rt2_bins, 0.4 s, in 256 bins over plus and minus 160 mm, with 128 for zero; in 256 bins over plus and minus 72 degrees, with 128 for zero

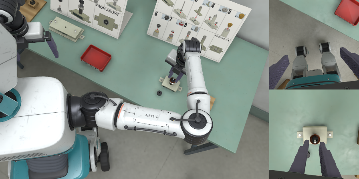R 231 -595 99, 0 0 -100, -70 -72 0, 26. L 302 -39 285, 0 0 -100, 0 -100 0, 128. Base. Camera -147 -298 1044, 34 -10 -94, -14 -99 6

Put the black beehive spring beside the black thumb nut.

0 130 125 107 128 128 128 204 128 128 128 128 128 128 0 128 128 128
